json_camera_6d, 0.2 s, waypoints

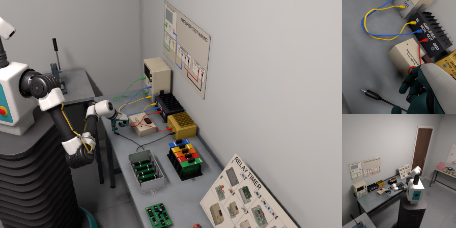R -289 85 1843, -4 84 55, 62 -41 67, 12, tips 17 28 107, 18 66 108, 6 43 74, -10 40 66, -21 39 60. Base. Camera 1207, 3 -81 -58
{"arm": {"position": [-0.289, 0.085, 1.843], "rotation": [-0.783, -0.364, 0.504, 0.621, -0.412, 0.667], "gripper": 0.012, "thumb": [0.017, 0.028, 0.107], "index": [0.018, 0.066, 0.108], "middle": [0.006, 0.043, 0.074], "ring": [-0.010, 0.040, 0.066], "little": [-0.021, 0.039, 0.060]}, "base": [0.000, 0.000, 0.000]}

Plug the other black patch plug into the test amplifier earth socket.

{"arm": {"position": [-0.302, 0.092, 1.850], "rotation": [-0.829, -0.349, 0.438, 0.559, -0.466, 0.686], "gripper": 0.012, "thumb": [0.017, 0.027, 0.107], "index": [0.017, 0.067, 0.108], "middle": [0.006, 0.043, 0.074], "ring": [-0.010, 0.040, 0.066], "little": [-0.021, 0.039, 0.059]}, "base": [0.000, 0.000, 0.001]}
